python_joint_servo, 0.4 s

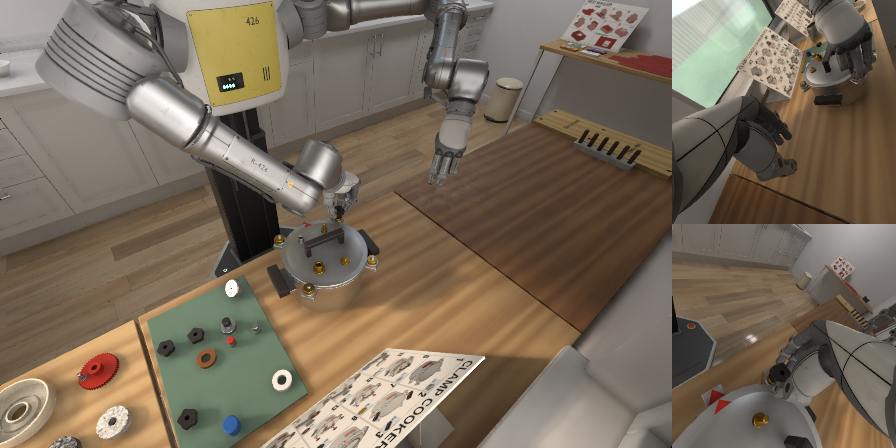R joints 97 36 -123 98 -20 24 90, 496 35 159, 0 -1 -100, -33 94 -1, 25, tips 15 29 134, 25 70 135, 6 69 134, -11 45 64. L joints 71 80 -82 119 89 -35 -2, 603 270 232, 0 0 -100, -57 82 0, 32, tips 15 -27 135, 26 -74 136, 7 -75 136, -11 -43 71. Torso joints 802. Base. Camera 956 -342 703, -55 44 -71, 61 79 2
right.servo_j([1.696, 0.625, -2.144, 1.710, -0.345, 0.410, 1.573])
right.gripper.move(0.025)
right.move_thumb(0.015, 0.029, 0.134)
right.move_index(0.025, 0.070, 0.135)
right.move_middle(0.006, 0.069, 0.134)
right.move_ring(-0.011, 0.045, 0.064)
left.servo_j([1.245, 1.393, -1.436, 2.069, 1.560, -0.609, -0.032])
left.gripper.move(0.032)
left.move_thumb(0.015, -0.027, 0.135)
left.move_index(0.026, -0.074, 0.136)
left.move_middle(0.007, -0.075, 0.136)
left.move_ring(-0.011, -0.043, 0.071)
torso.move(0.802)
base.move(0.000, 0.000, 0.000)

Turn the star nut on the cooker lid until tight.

right.servo_j([1.821, 0.598, -2.312, 2.097, 0.009, -0.485, 2.049])
right.gripper.move(0.010)
right.move_thumb(0.017, 0.056, 0.125)
right.move_index(0.024, 0.058, 0.131)
right.move_middle(0.006, 0.058, 0.130)
right.move_ring(-0.011, 0.046, 0.061)
left.servo_j([1.245, 1.394, -1.435, 2.068, 1.564, -0.609, -0.036])
left.move_thumb(0.014, -0.027, 0.134)
left.move_middle(0.007, -0.075, 0.135)
